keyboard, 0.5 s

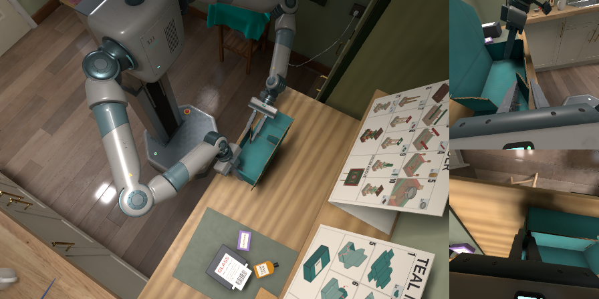R 58 1128 312, 40 88 -26, 53 1 85, 8. L 100 1117 500, -44 53 -73, -85 1 52, 33. Base. Camera 2053, -1 93 36, 100 1 0

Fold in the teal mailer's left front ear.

R> x8 L> d45 r2 w54 z7
